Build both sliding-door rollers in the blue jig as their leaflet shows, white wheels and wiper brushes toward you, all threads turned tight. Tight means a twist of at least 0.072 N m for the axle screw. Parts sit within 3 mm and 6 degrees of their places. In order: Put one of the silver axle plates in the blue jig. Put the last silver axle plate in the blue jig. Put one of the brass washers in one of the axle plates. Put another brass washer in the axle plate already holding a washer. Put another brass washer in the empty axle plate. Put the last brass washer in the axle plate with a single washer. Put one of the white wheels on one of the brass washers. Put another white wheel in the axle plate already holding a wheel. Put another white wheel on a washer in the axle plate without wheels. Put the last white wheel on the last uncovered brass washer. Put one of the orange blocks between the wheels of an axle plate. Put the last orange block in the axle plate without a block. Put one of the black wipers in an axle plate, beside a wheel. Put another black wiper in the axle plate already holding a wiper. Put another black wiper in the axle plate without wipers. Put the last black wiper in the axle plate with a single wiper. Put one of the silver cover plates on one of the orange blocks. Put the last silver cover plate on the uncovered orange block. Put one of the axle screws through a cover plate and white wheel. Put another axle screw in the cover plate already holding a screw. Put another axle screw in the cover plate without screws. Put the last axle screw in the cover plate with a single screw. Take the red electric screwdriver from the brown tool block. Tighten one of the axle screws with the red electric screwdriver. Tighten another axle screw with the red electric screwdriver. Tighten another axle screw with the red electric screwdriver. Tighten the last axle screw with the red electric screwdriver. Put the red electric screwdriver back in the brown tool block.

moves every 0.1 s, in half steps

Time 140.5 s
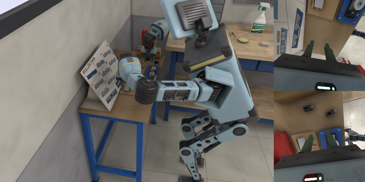C538 R525727643505597525598500481044e581653676 L486713530500600500598500480037e512658456

R501500597507500499500
R502502586506500498500
R500506567506500498500
R501510546507500499500
R501512530
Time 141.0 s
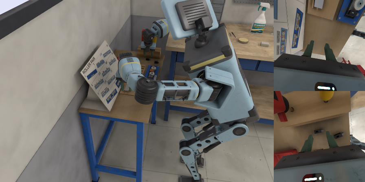C538 R525728663506595530598499481044e589657680 L486713530500600500598500480037e512658456

R500510516
R499508506
hold
hold
hold
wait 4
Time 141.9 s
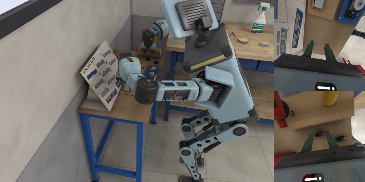C538 R525730665506595531598500481044e589658680 L486713530500600500598500480037e512658456

R500512500
R501524502
R501530502500502500500
R500528500
R500520500500502500500
